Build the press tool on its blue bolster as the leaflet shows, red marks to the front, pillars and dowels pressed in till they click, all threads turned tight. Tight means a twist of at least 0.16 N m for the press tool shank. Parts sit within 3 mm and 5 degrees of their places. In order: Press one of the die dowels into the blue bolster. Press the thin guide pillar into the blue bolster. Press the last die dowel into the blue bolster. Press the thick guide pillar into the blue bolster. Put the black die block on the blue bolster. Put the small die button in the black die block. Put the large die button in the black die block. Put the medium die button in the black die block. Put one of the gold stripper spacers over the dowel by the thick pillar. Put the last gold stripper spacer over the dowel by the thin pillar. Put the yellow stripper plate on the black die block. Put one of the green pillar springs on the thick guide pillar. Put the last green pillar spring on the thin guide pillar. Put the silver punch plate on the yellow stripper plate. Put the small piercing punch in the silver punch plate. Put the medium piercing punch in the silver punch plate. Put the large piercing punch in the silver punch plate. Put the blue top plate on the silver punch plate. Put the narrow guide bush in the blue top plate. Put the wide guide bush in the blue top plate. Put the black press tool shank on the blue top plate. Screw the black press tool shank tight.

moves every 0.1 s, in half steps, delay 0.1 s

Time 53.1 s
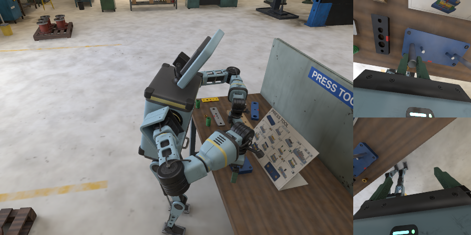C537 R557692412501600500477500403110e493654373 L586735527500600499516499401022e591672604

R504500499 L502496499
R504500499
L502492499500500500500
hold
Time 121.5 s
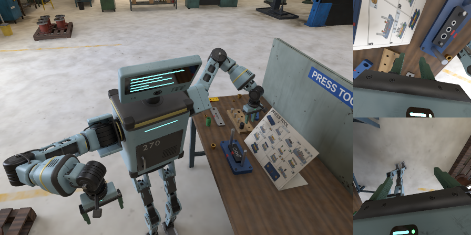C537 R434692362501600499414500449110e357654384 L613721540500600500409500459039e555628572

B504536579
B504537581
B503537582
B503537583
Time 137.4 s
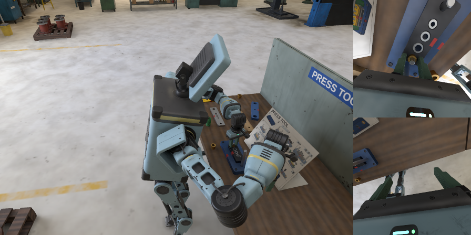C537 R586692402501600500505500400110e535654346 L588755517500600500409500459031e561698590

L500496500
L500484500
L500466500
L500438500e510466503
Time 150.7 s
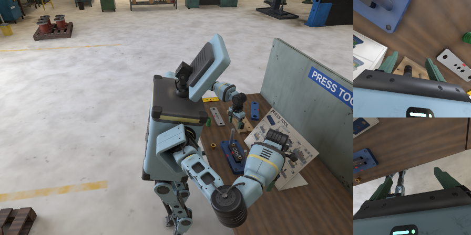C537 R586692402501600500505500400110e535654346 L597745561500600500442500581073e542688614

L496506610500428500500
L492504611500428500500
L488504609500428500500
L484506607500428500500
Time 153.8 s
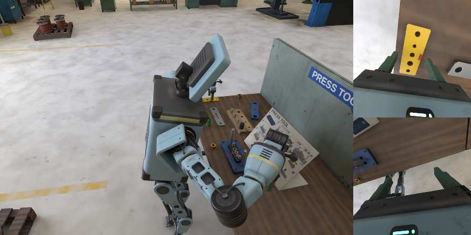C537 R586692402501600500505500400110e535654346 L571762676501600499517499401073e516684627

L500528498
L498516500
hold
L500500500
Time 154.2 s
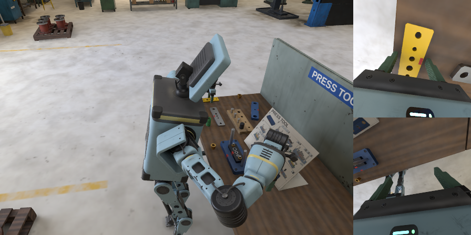C537 R586692402501600500505500400110e535654346 L571768676501600499517499401073e518687626

L500500500500500500471
hold
L500500500
hold
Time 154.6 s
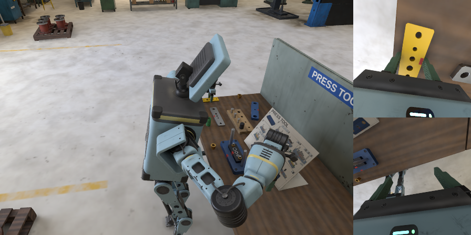C537 R586692402501600500505500400110e535654346 L571768676501600499517499401056e517687626

L500498500500500500490
L502486500500500500490
L502468500
L500434500
L498404500
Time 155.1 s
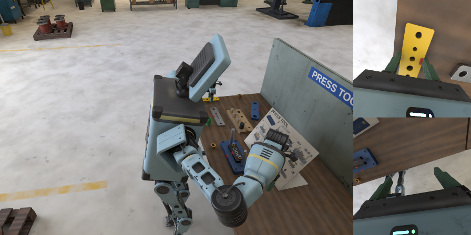C537 R586692402501600500505500400110e535654346 L571765676501600499516499401056e517686627

L500386500
L500386498
L502386496500502500500
L501388488500504500500
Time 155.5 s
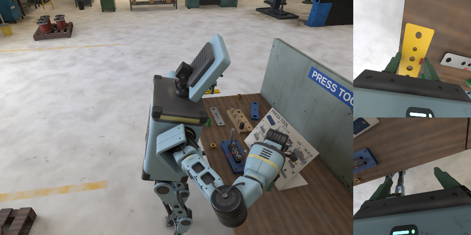C537 R586692402501600500505500400110e535654346 L571744676501600499516499401056e510677629

L504398464500510500500
L506412438500516500500
L511440413498522500500
L512464397498526500500
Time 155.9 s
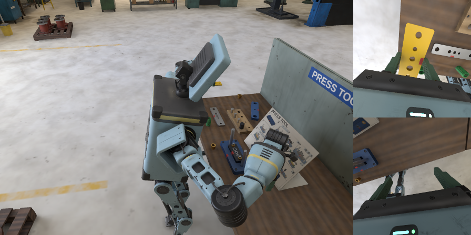C537 R586692402501600500505500400110e535654346 L572722669501600500509500400056e504671631

L512482389498528500500
L512490387500530500500
L514494385498530500500
L514494385498530500500
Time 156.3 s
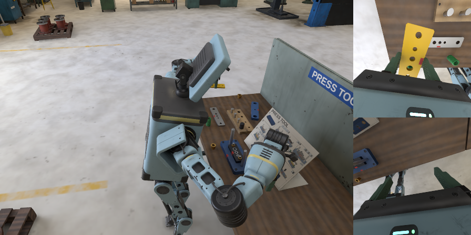C537 R586692402501600500505500400110e535654346 L574717647500600500489500401056e498669631

L514494385498530500500
L514494385498530500500
L514494385498530500500
L514494385498528500500e534508498
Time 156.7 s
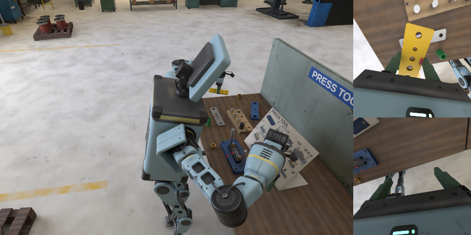C537 R586692402501600500505500400110e535654346 L577716623500600500468500405056e500669631

L514494385498528500500
L514492385498530500500
L512494387500530500500
L512492387500530500500
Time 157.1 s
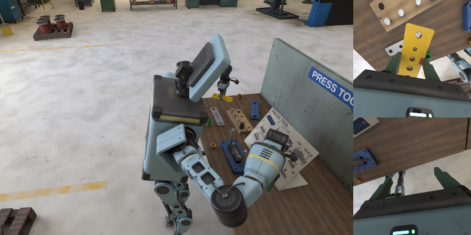C537 R586692402501600500505500400110e535654346 L579715599500600500448500414056e509672630

L512492387498530500500
L512492387498528500500
L514492389500528500500e584512465
L514492389500528500500e588508457
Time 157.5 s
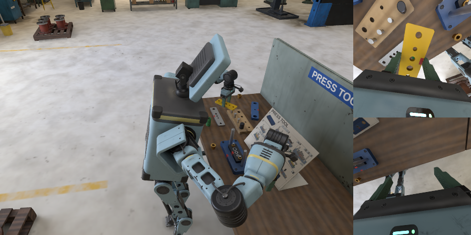C537 R586692402501600500505500400110e535654346 L582714575500600499431500427056e525676625

L512490389500530500500e589508449
L512492387500530500500e589498443
L512492387498528500500e585486437
L512490389498528500500e580484431
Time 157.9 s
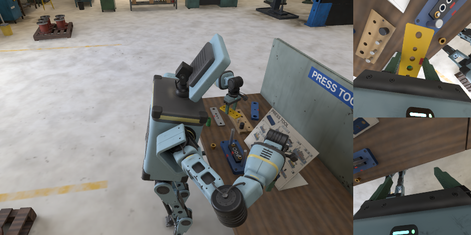C537 R586692402501600500505500400110e535654346 L584713551500600500417500444056e544677614

L512492389500530500500e576476426
L512494389500530498500e572476420
L512496389500528498500e565486414
L510506391498528500500e557500411
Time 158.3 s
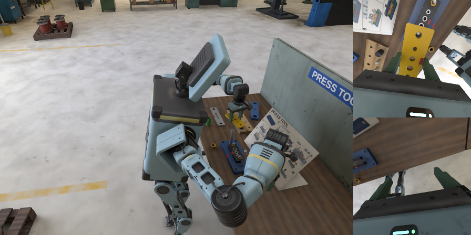C537 R586692402501600500505500400110e535654346 L587712527500600500407500463056e561673598

L511530403498524500500e545514417
L509558419500520500500e530530432
L505586450500514500500e516546457
L503598476e501550482
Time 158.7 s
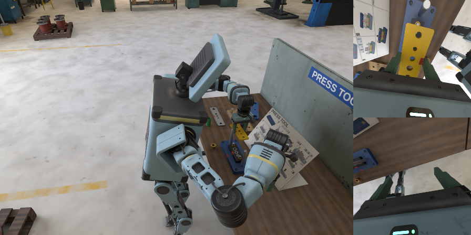C537 R586692402501600500505500400110e535654346 L589719506500600500402500481056e571676581

L500606494498502500500e494556496
L500594500e490550501
L500570502e490536501
L498542502e494520500
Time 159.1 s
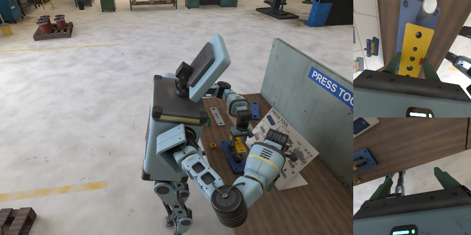C537 R586692402501600500505500400110e535654346 L590741502500600499401500484056e571687578

L498516502
L498504502
hold
hold
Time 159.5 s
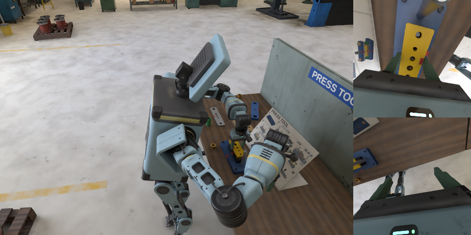C537 R586692402501600500505500400110e535654346 L590747503500600499401500484056e570690578

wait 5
L500498500
L500500500
L502504500502500500500
L502506500
L500506500
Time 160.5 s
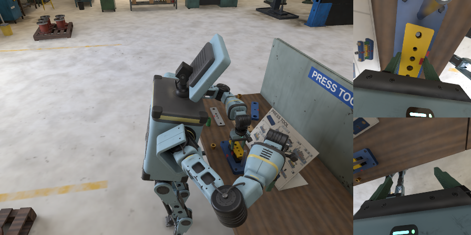C537 R586692402501600500505500400110e535654346 L590748503500600500401500484056e570690578

L498504502
L500504502
L500506500
L500508500
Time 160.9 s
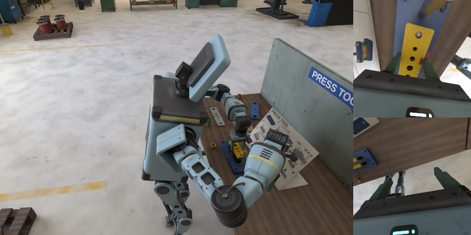C537 R586692402501600500505500400110e535654346 L590749503500600500401500484056e570691578

L500508500
L500506500
L500506500
L500506500
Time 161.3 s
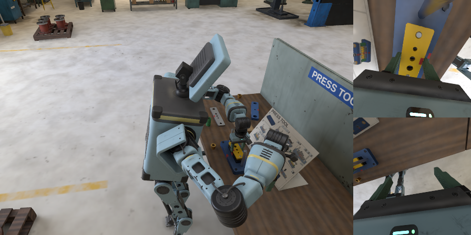C537 R586692402501600500505500400110e535654346 L590752503500600500401500484056e570692577

L500506500
hold
L500496500
hold
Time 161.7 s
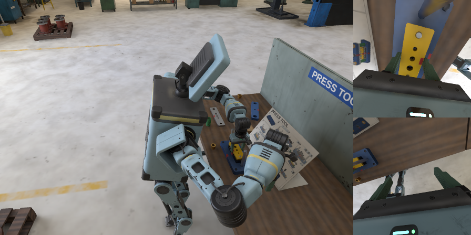C537 R586692402501600500505500400110e535654346 L590752503500600500401500484056e569693577

hold
hold
hold
hold
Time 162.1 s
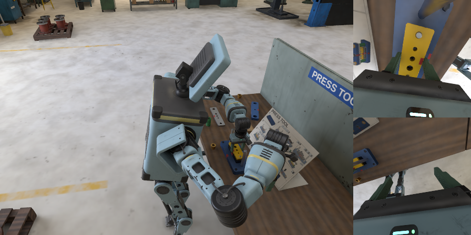C537 R586692402501600500505500400110e535654346 L590752503500600500401500484056e569693577

L500500500500500500510
hold
hold
hold
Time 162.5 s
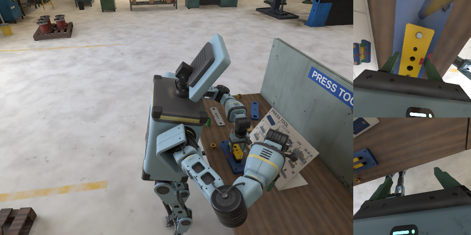C537 R586692402501600500505500400110e535654346 L590752503500600500401500484066e569693577

hold
L500486500
L500468500
L500438502
L496412506
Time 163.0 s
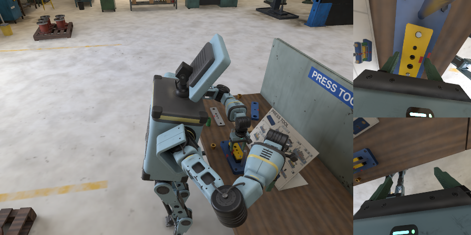C537 R586692402501600500505500400110e535654346 L590749503500600500401500484066e570691577

L489402525
L481408547
L470430576
L463456594e453470589
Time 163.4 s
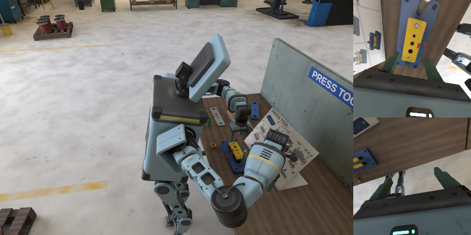C537 R586692402501600500505500400110e535654346 L588730508500600500401500484066e569682583

L458478605500500502500
L456490607
L456496607
L456494607500500500486
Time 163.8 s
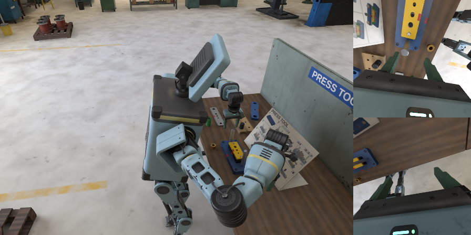C537 R586692402501600500505500400110e535654346 L579724529500600500401500484066e557678603

L456494609
L456496609
L456496607
L458496607
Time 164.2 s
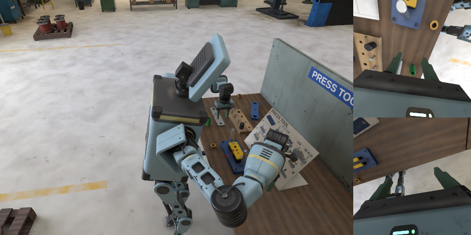C537 R586692402501600500505500400110e535654346 L570723553501600499401501484052e534676621

L458500607
L458508605
L461534592
L468564578
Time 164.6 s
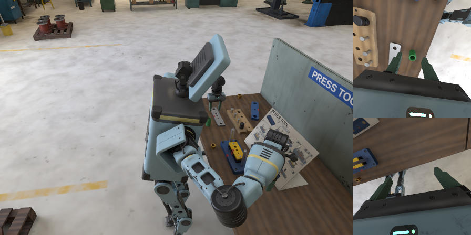C537 R586692402501600500505500400110e535654346 L561723575501600500401501484052e506671630

L481588549
L491596523
L498578506
L500550502
